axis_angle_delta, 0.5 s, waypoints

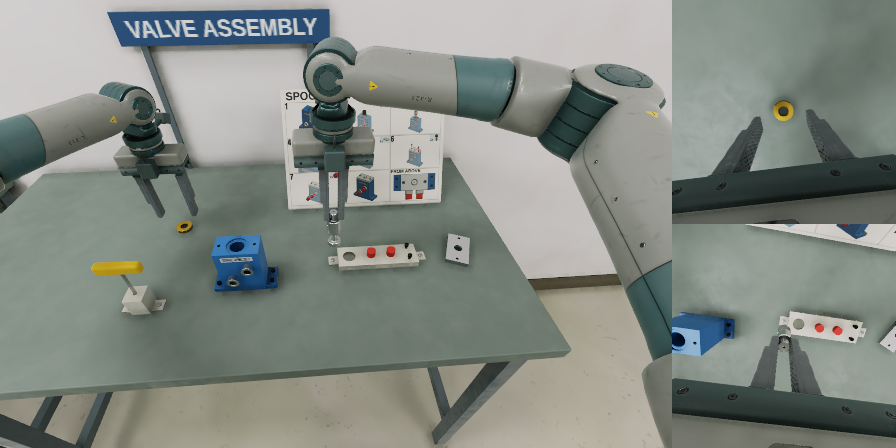R 594 -50 157, 0 0 -100, -3 -100 0, 17. L 746 316 62, 0 0 -100, -2 -100 0, 68. Camera 139 -8 559, 72 -7 -69, -10 -99 0

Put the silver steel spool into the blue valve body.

right position: -2.8 18.8 6.6; rotation: 0.47 -0.85 0.23 0.2; gripper: 1.0
left position: 0.0 0.1 -0.1
